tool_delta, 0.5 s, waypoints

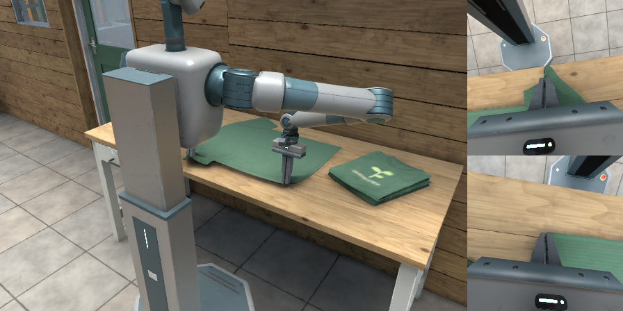R 192 809 1291, -6 99 -8, -80 1 60, 4. L -215 775 1483, -14 97 -20, -80 0 60, 5. Base. Camera 1648, -1 47 88, 100 3 0

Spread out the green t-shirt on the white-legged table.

R484498478499517499502 L471500448500509499502
